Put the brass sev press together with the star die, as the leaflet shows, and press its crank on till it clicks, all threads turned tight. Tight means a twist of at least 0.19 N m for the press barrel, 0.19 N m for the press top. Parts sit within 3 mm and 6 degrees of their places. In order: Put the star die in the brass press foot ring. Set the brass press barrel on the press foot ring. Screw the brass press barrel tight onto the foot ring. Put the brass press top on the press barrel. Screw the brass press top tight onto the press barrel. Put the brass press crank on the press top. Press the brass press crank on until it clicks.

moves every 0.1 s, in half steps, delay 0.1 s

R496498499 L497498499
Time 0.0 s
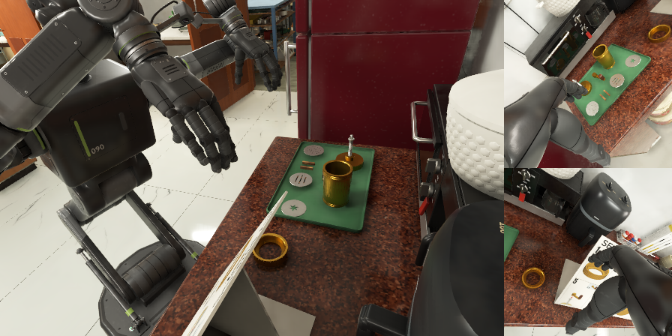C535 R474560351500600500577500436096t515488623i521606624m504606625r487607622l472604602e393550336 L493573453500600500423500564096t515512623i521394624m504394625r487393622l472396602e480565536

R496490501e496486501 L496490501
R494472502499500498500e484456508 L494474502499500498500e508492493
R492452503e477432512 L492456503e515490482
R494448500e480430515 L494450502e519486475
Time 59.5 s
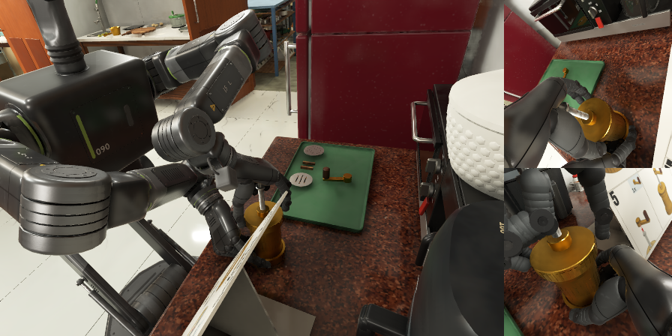C535 R493626357576565497495500400047t516504625i515587625m506545562r490543556l478542551e435560322 L494602357500600500414500449071t515496624i524410625m506410625r490460566l479461560e490538420

L496498503500494500500t500498500i500501500m500501500
Lt501490500i499502500m500502499r500500499l500499499
Lt501483500i498506500m500506499r500500497l501500497
Lt501480499i498509500m500509499
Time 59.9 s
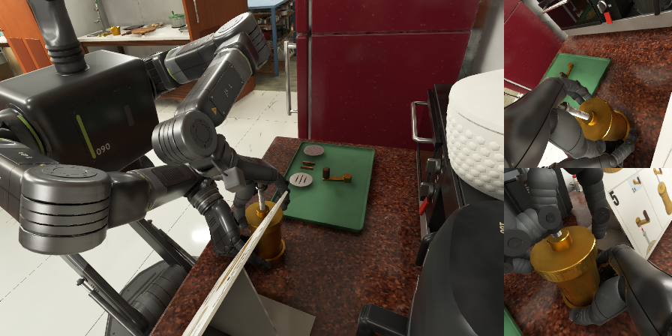C535 R493626357576565497495500400047t516504625i515587625m506545562r490543556l478542551e435560322 L494602357501600500417501445069t515494624i525411625m507411625r490460566l479461559e489539418

L498498502500510500500t501482499r500500497l501500497
L498500502500550500500t501482499i499511500m500511499r500500497l500500497e507468529
L498500502500590502500
L498500502500610502500r500500497l500500498
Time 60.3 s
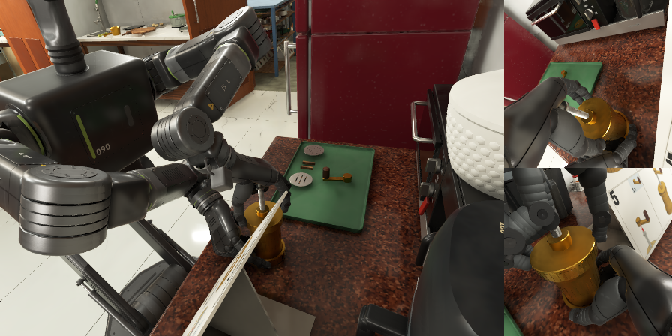C535 R493626357576565497495500400047t516504625i516587625m506545562r490543556l478542551e435560322 L494602357501600500406501465067t515493624i524411625m506411625r490460562l479461555e490537420

L500500502500612500500r500500497l500499498
L498500502498614500500
L498500500498614500500
L498502500500614502500r500499498l500499498e538524597
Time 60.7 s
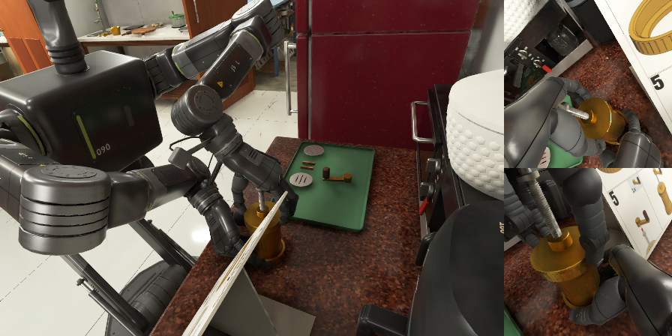C535 R493626357576565496495500400047t516504625i515587625m506545562r490543556l478542551e435560322 L494602357500600500410500543067t515493624i524411625m506411625r490460559l479460553e499535437

L496502501500610500500
L496502501500600500500
L496502501498592502500r499499499l500499499
L496502501500584502500
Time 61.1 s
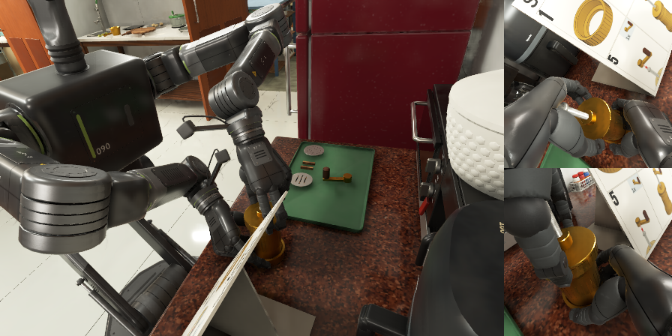C535 R493626357576565496495500400047t516504625i515587625m506545562r490543556l478542551e435560322 L494602357501600501464500593067t514493624i524411625m506411625r490459557l478459551e505540454

L496502501500580502500e510538512
L496502501500578502500t502481499r500498499e508536497
L496502501500582502500
L496502501500586502500
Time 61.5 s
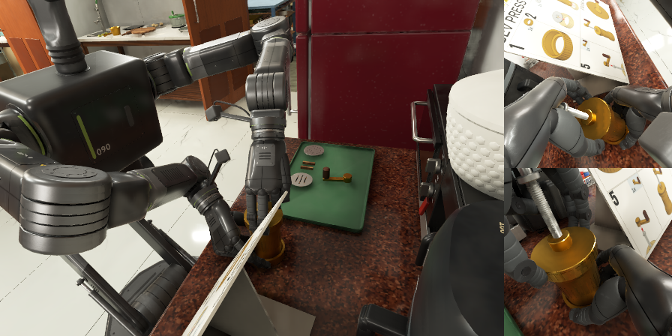C535 R493626357576565496495500400047t516504625i515587625m506545562r490543556l478542551e435560322 L494602357501600500520500598067t514493624i524411625m506411625r490458556l478458551e507548458

L496502501500592502500
L496502501502602502500e490542425
L494502501502608502500
L494502501502612502500
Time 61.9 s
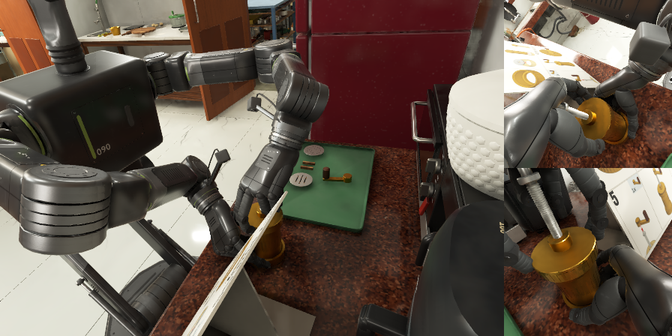C535 R493626357576565496495500400047t516504625i515587625m506545562r490543556l478542551e435560322 L495602357501600499577499564067t514494624i524411625m506411625r490457556l478458551e507558449

L494502501502610502500t502485499i499507500m500507499e459506386
L494502503502576502500t501495500i500502500m500502500
L494500503504538501500t499500500i500499500m500499500
L497500505504514501500t499500500i500498500m500498500
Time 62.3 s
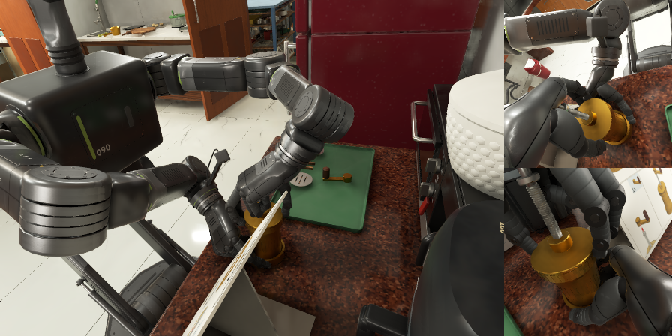C535 R493626357576565497495500400047t516504625i515587625m506545562r490543556l478542551e435560322 L494602357500600499600500507068t515495624i524412625m506412625r490457556l478458551e501560430

L496500503502498500500t499501500i500497500m500497500
L496500503502456500500t500501500i500497500m500497500
L496498503502414500500t500503500i500496500m500496500e536500585
L499496504500392500500m500498500
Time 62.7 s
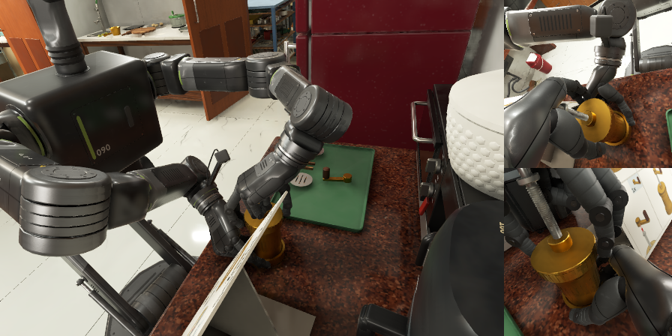C535 R493626357576565497495500400047t516504625i515587625m506545562r490543556l478542551e435560322 L494603357501600500597499523075t514498624i524409625m506408625r490457556l478458551e501560431

L499496504498386500500e530478606
L498498502498390500500r500502504l500502504
L498496500498398500500t501500500r500501504l500501503e506446568
L498496498498408500500r500502507l501502506e496430545
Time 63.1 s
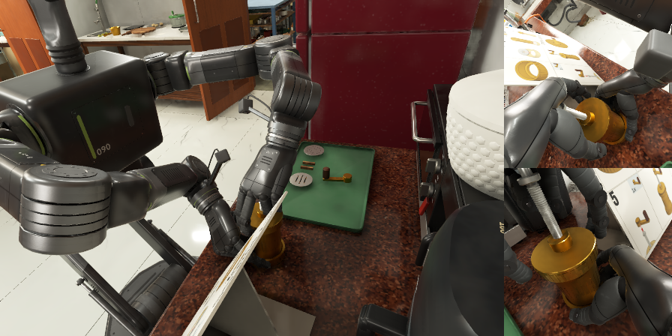C535 R493626357576565496495500400047t516504625i515587625m506545562r490543556l478542551e435560322 L494603357501600501554499584078t514500624i524406625m506407625r490458558l478459552e508556451

L498496500498418500500r500500504
L498496500498422500500r500500504l500500503
L498496500500424500500r500500502l500500502
L496496501500424500500r500500502e485456484
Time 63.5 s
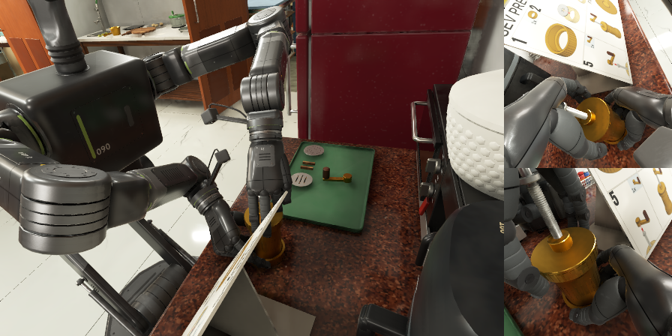C535 R493626357576565496495500400047t516504625i515587625m506545562r490543556l478542551e435560322 L494603357501600500498500600078t515500624i524406625m506407625r490459563l478460557e506542458

L496498501500422500500e496494480
L498498500500414500500r500501501l501500501e501520463
L500498498500398500500r500501501
L500498498500388500500
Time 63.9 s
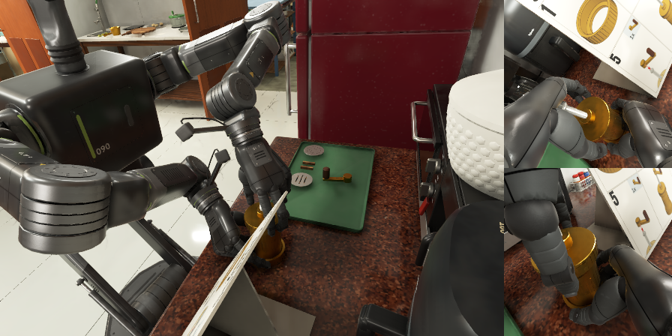C535 R493626357576565496495500400047t516504625i515587625m506545562r490543556l478542551e435560322 L494603357499600500435499576078t515500624i524406625m506407625r490460565l479461559e504539450

L498496498500386498500r500500501l500500501e464476403
L498496500502386498500
L498496500502386500500e453490401
L496498501502386500500e451496407
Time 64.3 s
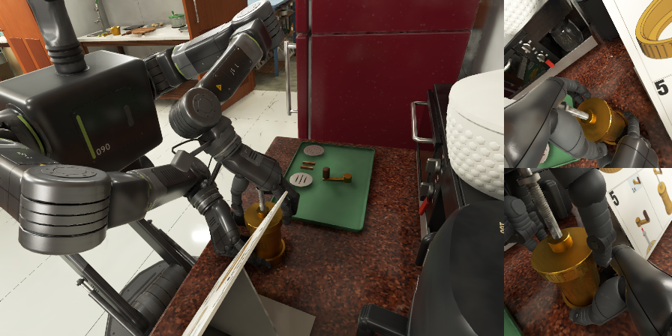C535 R493626357576565497495500400047t516504625i515587625m506545562r490543556l478542551e435560322 L494602357500600499400500506078t515500624i524406625m506407625r490460566l479461560e496536431

L496498503502386500500t500498500i500501500m501501500
L496496503502410500500t500492500i500507500m501507500
L496498503502448502500t500487500i500513500m500512500
L496498503502478500500t500486500i500513500m500512500
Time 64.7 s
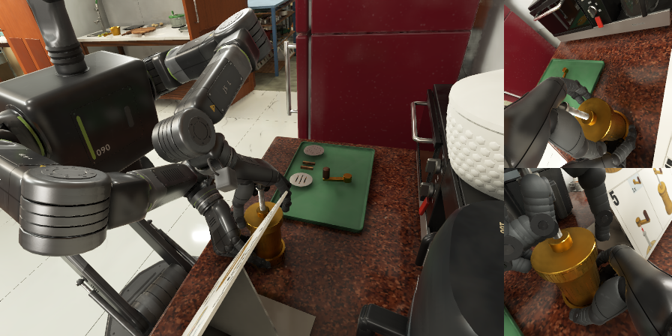C535 R493626357576565497495500400047t516504625i515587625m506545562r490543556l478542551e435560322 L494602357501600500414500449071t515496624i524410625m507410625r490460566l479461560e490538420

Lt501495500i499501500m500501500
Lt501488500i498503500m500503499r500500498l500500498
Lt501481499i498507500m499506499r500500497
Lt501481499i499509500m499509499l501500497
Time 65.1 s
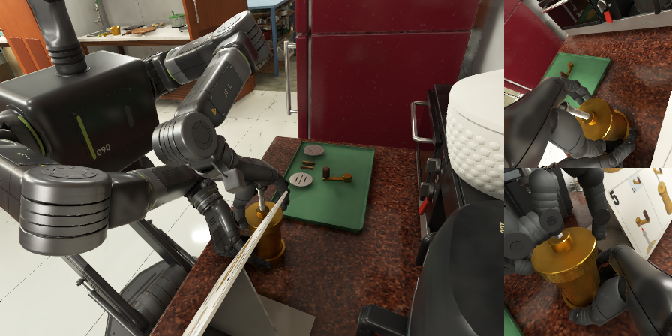C535 R493626357576565497495500400047t516504625i516587625m506545562r490543556l478542551e435560322 L494602357501600500417501445068t515494624i524411625m507411625r490460565l478461558e489538418

Rt500514500i500488500 L498500502500510502500t501481499i499511500m500510499r500500497
Rt500517499i500486499 L500500502500550502500t500482499r500500497l501499498
Ri500485499 L500500502500590500500l501500498
Ri501485499 L498500502498610500500m500509499r500500497l500500498
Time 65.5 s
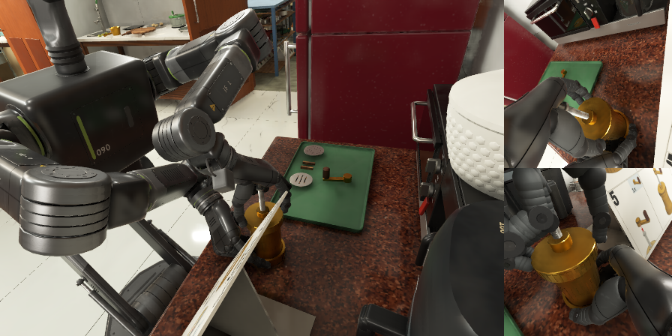C535 R493626357576565496495500400046t516504624i515586625m506545562r490543556l478542551e435560322 L494602357500600500403500474067t515494624i524411625m506412625r490460561l479460556e493537424

Rt500517500 L498500502498612500500e542492586
L498500500500614500500t500483499r500499497l500500498
L496502501500614500500i500510500r500499497l500499498e540514594
L496502501500614500500l500499498
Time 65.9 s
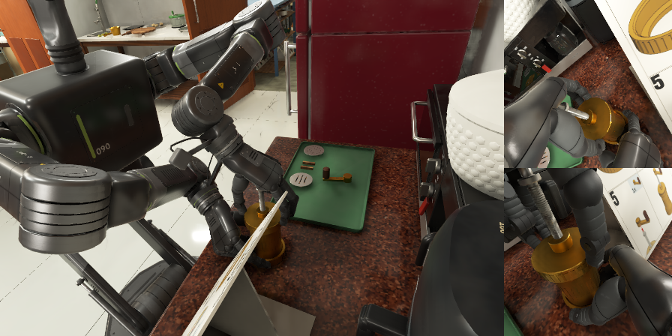C535 R493626357576565496495500400046t516504625i515586625m506545562r490543556l478542551e435560322 L494602357500600501410500543067t515494624i524411625m506411625r490459559l479460554e499536437

L496502501498610502500r500499498l500499498e528526584
Re500502500 L496502501498600502500e518518568
L496502501498588502500
L496502501500582500500t503483499i499510500r499499499l500499499
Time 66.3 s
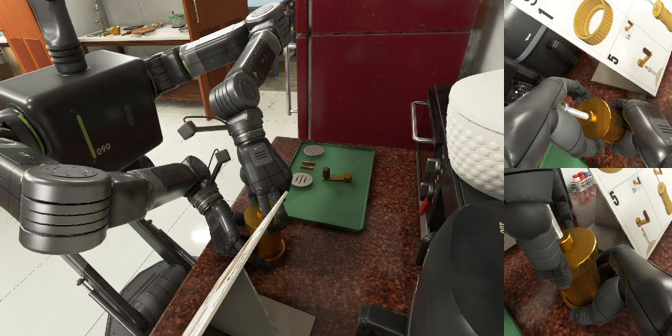C535 R493626357576565496495500400046t516504625i515586625m506545562r490543556l478542551e435560322 L494602357501600500463500593067t513493624i524411625m506411625r490458556l478459551e505540454

L496502501500580502500
L496502501500580502500e509538502
L496502501500582502500
L496502501500584502500
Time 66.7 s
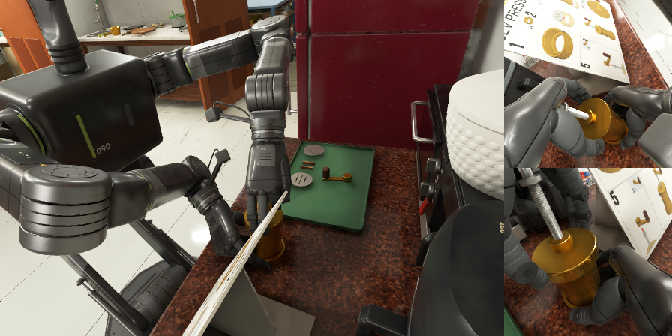C535 R493626357575565496495500400046t516504625i515586625m506545562r490543556l478542551e435560322 L495602357501600500519500598067t514494624i524411625m506411625r490458556l478458551e507547458

L494502501500590502500
L494502501502600502500
L494502501502610502500e483532406
L494502501503614504500
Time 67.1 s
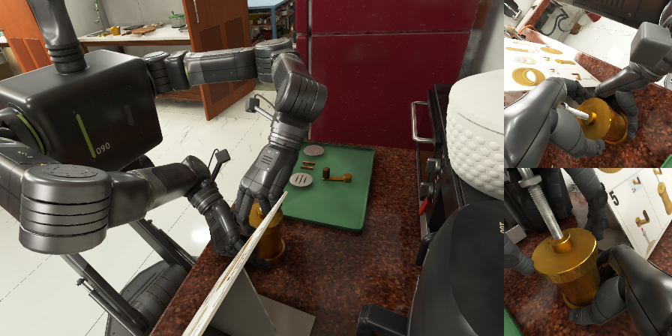C535 R493626357576565496495500400046t516504625i515586625m506545562r490543556l478542551e435560322 L495603357501600499576499565067t514494624i524411625m506412625r490458556l478458551e507558449

L494502501502610502500t502486500i499507501m500507500
L494500501502580502500t501495500i500503500m500502500e463500411
L494500503502542502500t499500500i500499500m500499500
L496500503502516502500t499500500i500498500m500498500
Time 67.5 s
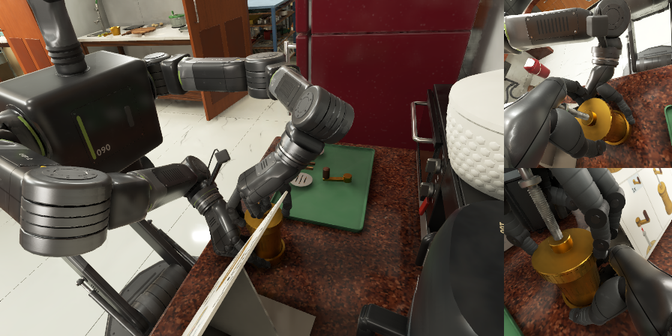C535 R493626357576565497495500400046t516504625i515586625m506545562r490543556l478542551e435560322 L494603357500600499600500507069t515496624i523412625m506412625r490458556l478458551e501560430

L496502503502500500500t499500500i500497500m500497500
L496500503502460500500t500501500i500497500m500497500
L498498502502416500500t500504500i500495500m500495500r500500501l500500501e535500583
Rt498517499 L499496504500392500500i500497500m500497500r500500503l500502504
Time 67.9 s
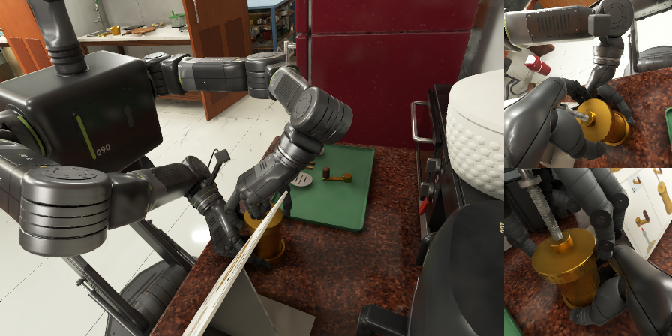C535 R493626357576565497495500400047t516504625i515586625m506545562r490543556l478542551e435560322 L494603357501600500598499521074t514498624i524409625m506409625r490458556l478458551e501560430

L498496502498386500500t501502500r500501503l500501503e530478608
L498496500498392500500r500502507l501502505
L498494500498398500500t501499500i500501500r500501504l501500503e507444572
L496496501498408500500r500500504l500500503
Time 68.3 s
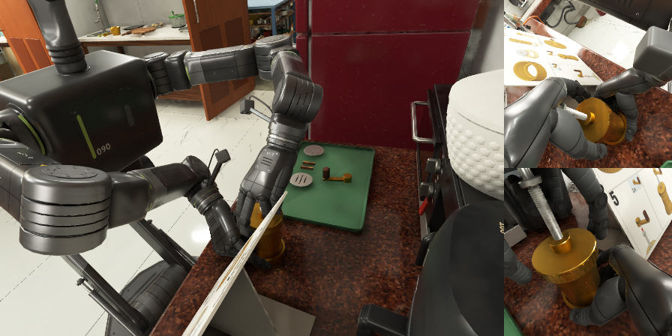C535 R493626357576565496495500400046t515504624i515586625m506545562r490543556l478542551e435560322 L494603357501600501556499583079t515501624i524406625m506407625r490459561l478460555e507556451

L498496500498416500500r500500502l500500502e490424532
L498496500498422500500r500500502
L498496498500422500500r500500502l501500501
L496498499500424500500r500500502l501500501e483452485
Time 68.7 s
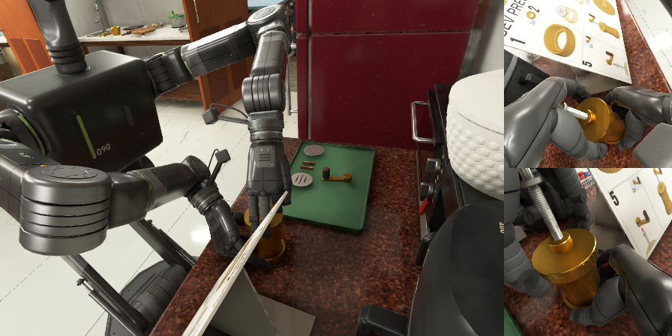C535 R493626357576565496495500400046t515504624i515586625m506545562r490543556l478542551e435560322 L494603357500600500493500600078t515500624i524407625m506407625r490459564l478460558e504538457

L498498500500424500500e494490481
L498498500500416500500e502520467
L500496500500400500500l500501501
L498496498500390498500
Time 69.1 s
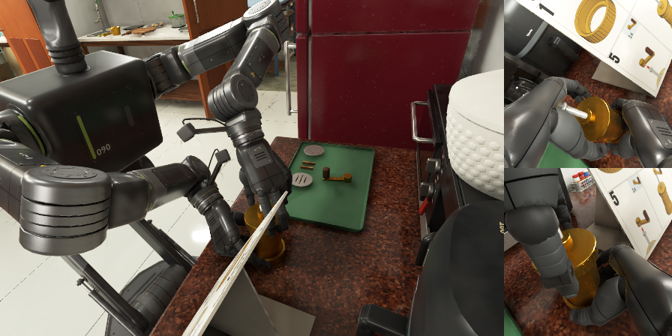C535 R493626357576565496495500400046t515504624i515586625m506545562r490543556l478542551e435560322 L494603357499600500445499584078t515500624i524407625m506407625r490459566l479460559e504537453

L498494498500386498500
L498496498502386498500e459486398
L498498500502384500500
L496498501502384500500e450496405
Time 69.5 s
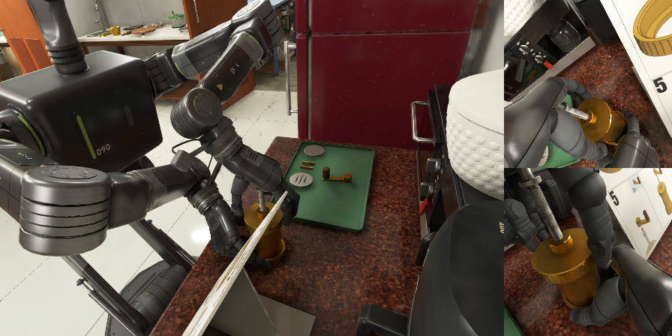C535 R493626357576565496495500400047t515504624i515586625m506545562r490543556l478542551e435560322 L494603357500600499400500508078t515500624i524407625m506407625r490459566l478461560e496535431

L496500503502386500500
L496496501502408500500t500491500i500506500m501506500
L496498501502444502500t500486500i500512500m501511500e487532462
L496498503500476500500t500486500i500512500m500512500
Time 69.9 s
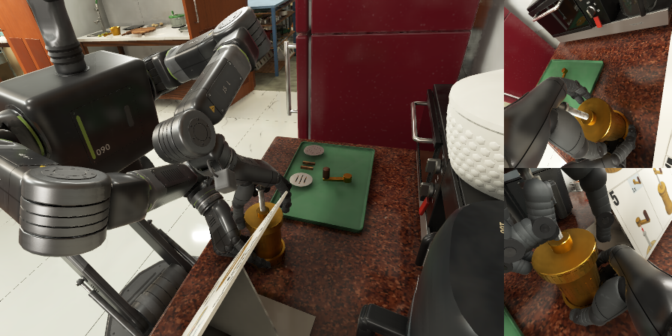C535 R493626357576565497495500400047t515504624i515586625m506545562r490543556l478542551e435560322 L494603357501600500414500450072t515496624i524410625m506409625r490459566l478461560e490537420

Lt500497501i500501500m500501500
Lt501490501i499503501m500502500r500500499l501500499
Lt501484500i499506500m500505499r500500497l501500497
Lt501482499i499508500m500507499
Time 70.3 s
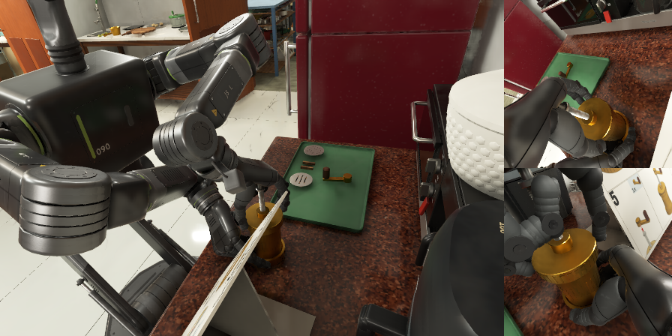C535 R493626357576565497495500400047t515504624i515586625m506545562r490543556l478542551e435560322 L494603357501600500417500445069t515494625i524410626m507410625r490459565l479461559e490539418

Li499509500m499508499r500500497
Lr500500497l501499497
Lt500484499
R498498502 Lr500500497
Lr500499497l500500498
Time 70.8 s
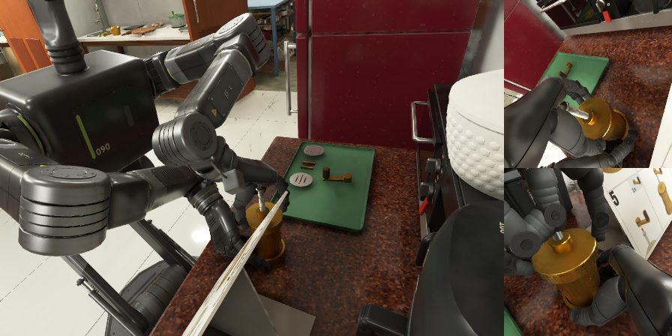C535 R493626357576565497495500400047t515504624i515586625m506545562r490543556l478542551e435560322 L494603357500600500417500445067t516493624i524411625m506411625r490460561l479460554e490539418

hold
Li498509500m500508499r500499497l500500498
hold
L498498502500506500500t500481498i498511500m500509499r500499498l500499499
L498500502500544500500t501471496i498516499m500514498e506474523
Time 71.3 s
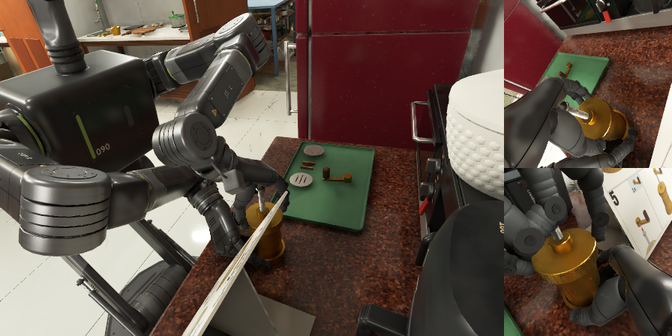C535 R493626357576565497495500400047t515504624i515586625m506545562r490543556l478542551e435560322 L494603357500600500416500445067t516493624i524411625m506411625r490459557l479460552e490539418

L498500502500586500500t501470496i499516500r499499499
L501500504500608500500t501470495i499517499m501516498l500499499
R501498504t500517500 L500502502500612502500
L500502502500614500500
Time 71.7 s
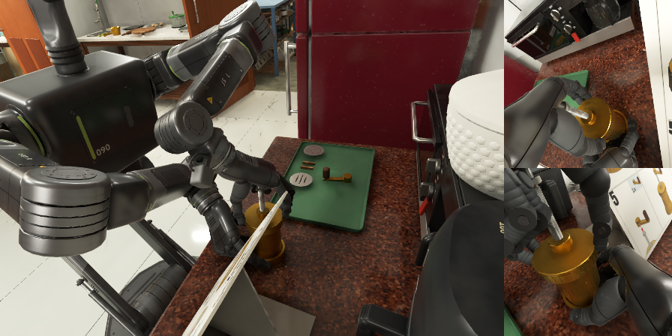C535 R493626357576565497495500400046t515504624i515586625m506545562r490543556l478542551e435560322 L494603357500600500400500492066t516493624i524411625m506411625r490458556l478459551e494535427

L498502502500616500500e542512598
L498502502500616502500
L498502500498612502500e530528586
L498504500498600502500
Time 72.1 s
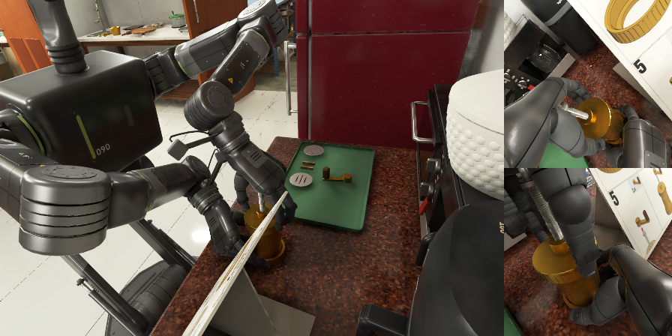C535 R493626357576565496495500400046t516504625i515587625m506545562r490543556l478542551e435560322 L494603357500600501426499567066t515493624i524411625m506411625r489458556l478458551e502537446

R500498502 L498504500498590500500
L498504500498582502500
L496504501498580502500
L496504501500580502500e513564506
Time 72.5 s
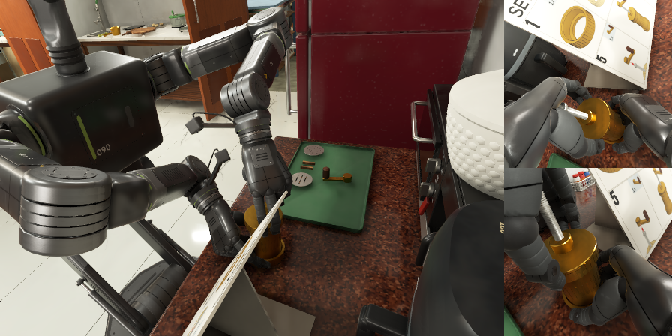C535 R493626357576565497495500400046t516505625i515587625m506545562r490543556l478542551e435560321 L494603357501600500482500598066t514493624i524412625m506411625r489458556l478458551e506544457

L496504499500582502500e512592488
L496504499500590502500t504469496m500515498r500499500e506614464
L496506501500598502500
L496506501502606502500
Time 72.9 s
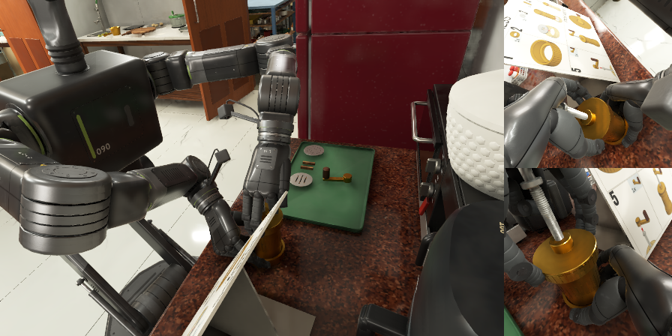C535 R493626357576565496495500400046t516505625i515587625m506545562r490543556l478542551e435560322 L494603357501600500540500592066t515493624i524412625m506412625r489457556l478458551e508560455

L494506501502606502500
L494504501501576504500t498468495
Rt498516499 L494502503501542504500t495468495m502513498
Rt496516500 L494502503500524502500t492468495
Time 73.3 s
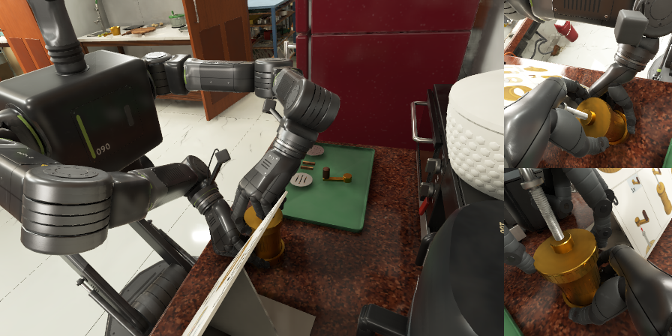C535 R493626357575566496494500400046t517505625i514587625m506545562r490543556l478542551e435560322 L494604357501600500587499548065t522493624i523412625m505413625r490457556l478458551e505567440

L496502503500518502500
L496502503t490468495
Rt494516499i503484500 Lt489468495
hold
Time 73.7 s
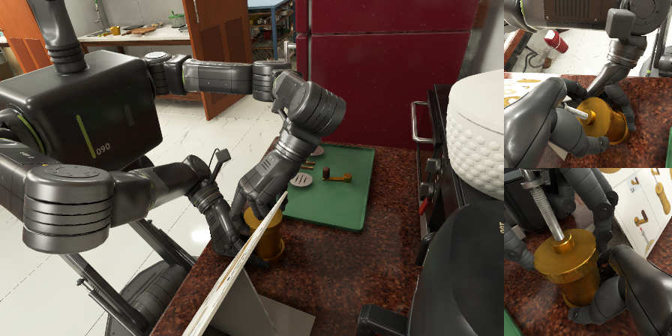C535 R493626357575566495494500400047t518504625i513587625m506545562r490543556l478542551e435561322 L494604357501600499592500539065t522493624i522412625m505413625r490457556l478458551e504567437

Lt487468495
hold
L496500501t495484499i500508500m501507499
Rt498512500i502485500 L498494498500504502500t506500500i499499500m499501500
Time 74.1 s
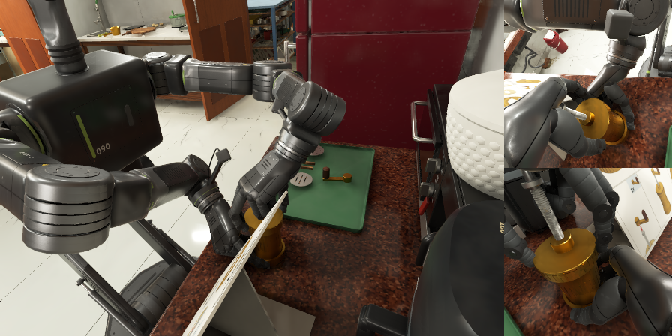C535 R493626357575565495494500400046t514506625i515588625m506545562r490543556l478542551e435561322 L494604357501600500592500539066t514493624i523413625m506412625r490457556l478458551e504567438

Rt498511500i502486500 L498492498t507501500i499498500m499500500
Ri502487500 L498490500t505501500i499497500m499499500
Rt499511500i501487500 L496478503500494500500t502500500i500497500m500498500
Rt500511500i501488500 L496454503500480500500t501501500i500497500m500497500
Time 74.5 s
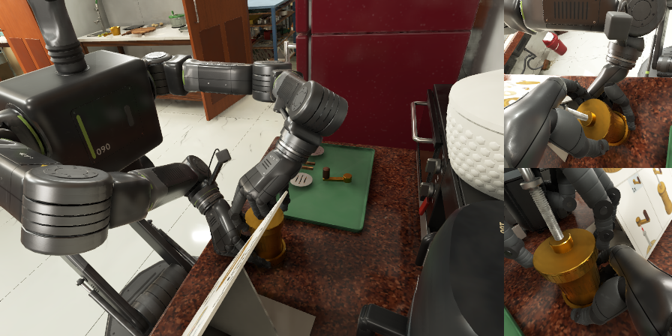C535 R493626357575565496495500400046t514505625i516588625m506545562r490543556l478542551e435560322 L494603357500600500593500537070t520497624i522411625m505411625r490457556l478458551e504566437

Rt500510500 L501428504500468500500t498507500i500494500m501493500r500502503l500501503
L506406509500464500500t496506500i501496500m501495500r500501503e509450527
L518402521500464500500t496503500i501498500r500502507l501502506e509446537
L538412540500464500500t497499500m501500500e510454553
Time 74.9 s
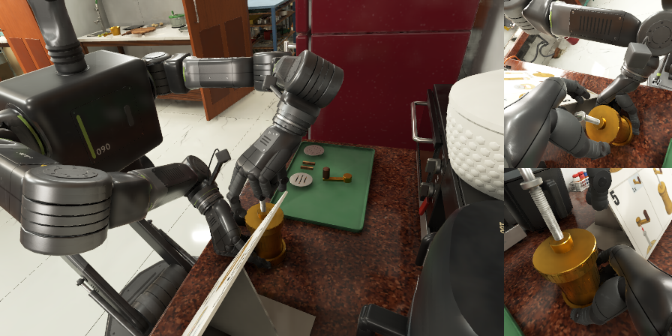C535 R493626357575565496495500400046t514505625i516588625m506545562r490543556l478542551e435560322 L495590358500600500584500554081t519502624i522405625m506406625r490458558l478459553e505560441

L557438559500464500500t498492500i501506500m501506500r500501506l501501505
L570466573500466500500t498487500i500512500m500512500
L575486578500466500500t499487500i500513500m500512500l500500502
L578494579500464500500t499487500i500513500m500512500e507500580
